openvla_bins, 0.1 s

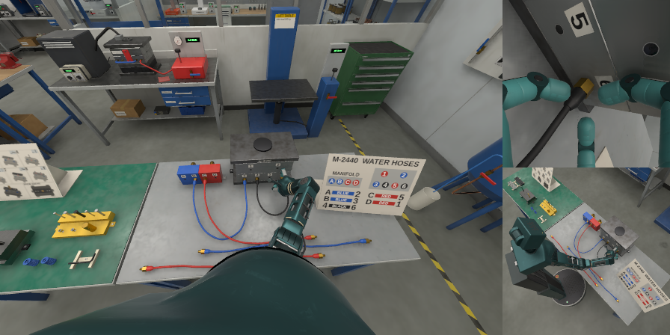R 168 61 906, -4 -26 97, 78 -61 -13, 35, tips 0 -26 136, 19 11 134, -27 15 137. Base. Camera 819, 0 -63 -78

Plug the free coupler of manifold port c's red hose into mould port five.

128 128 128 128 128 128 62 128 128 128 128 129 128 128 128 128 128 128 128
